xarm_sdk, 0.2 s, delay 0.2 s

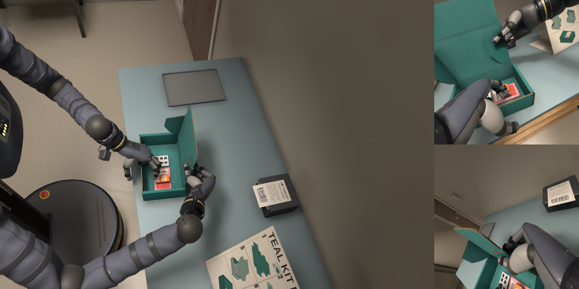R 572 -126 1018, -23 93 -30, 96 16 -23, 2, tips 16 28 124, 20 45 124, 4 45 125, -11 48 120, -28 49 109. L 419 -84 912, -3 -39 -92, -100 7 0, 64, tips 15 -7 124, 24 -86 125, 7 -86 125, -10 -40 64, -21 -39 60. Camera 429 -511 1873, 24 45 -86, 96 -25 14
right.set_servo_cartesian([571.6, -125.9, 1018.1, -142.5, -67.5, 64.1])
right.set_gripper_position(17)
right.move_thumb(15.9, 28.3, 124.2)
right.move_index(20.1, 44.9, 123.7)
right.move_middle(4.3, 45.5, 124.8)
right.move_ring(-11.5, 48.0, 119.5)
right.move_little(-27.6, 48.7, 109.0)
left.set_servo_cartesian([418.7, -84.4, 912.1, 180.0, -23.3, -94.2])
left.set_gripper_position(565)
left.move_thumb(15.2, -7.5, 124.5)
left.move_index(24.1, -86.5, 124.8)
left.move_middle(6.6, -86.1, 125.0)
left.move_ring(-9.6, -40.2, 63.7)
left.move_little(-20.8, -39.0, 60.4)

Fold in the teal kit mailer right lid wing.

right.set_servo_cartesian([571.1, -125.6, 1012.9, -142.3, -67.2, 64.0])
right.set_gripper_position(0)
right.move_thumb(14.4, 61.7, 110.4)
right.move_index(19.2, 30.9, 116.7)
right.move_middle(5.1, 34.5, 117.8)
right.move_ring(-11.4, 48.1, 119.5)
right.move_little(-27.5, 49.0, 108.9)
left.set_servo_cartesian([419.7, -84.4, 916.3, 179.8, -23.4, -94.2])
left.move_thumb(15.3, -7.6, 124.5)
left.move_index(24.2, -86.5, 125.8)
left.move_middle(6.6, -86.4, 125.0)
left.move_ring(-9.6, -40.2, 65.7)
left.move_little(-21.1, -39.1, 62.1)
